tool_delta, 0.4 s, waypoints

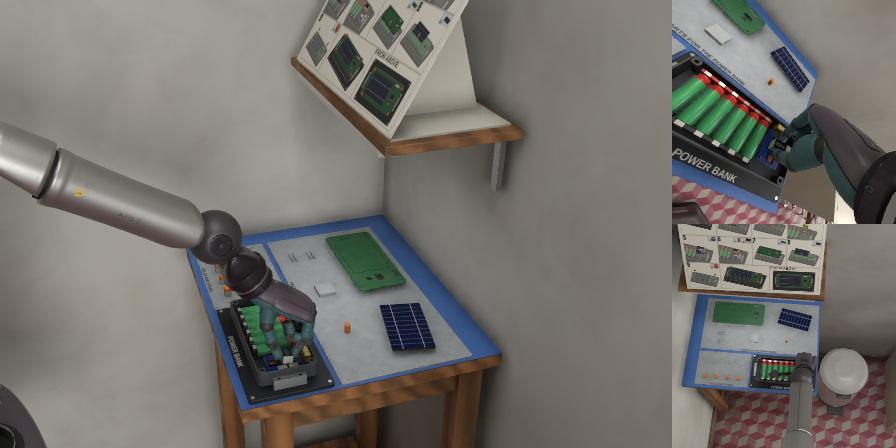R -73 730 965, -4 99 -11, 94 8 32, 4, tips 16 33 125, 16 60 126, 7 44 68, -10 41 61, -21 40 55. Base. Camera 771, 0 47 89, 100 0 0

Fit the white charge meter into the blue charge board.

R500501504500501501496t501507498i501495499m500500500r500500500l500500501
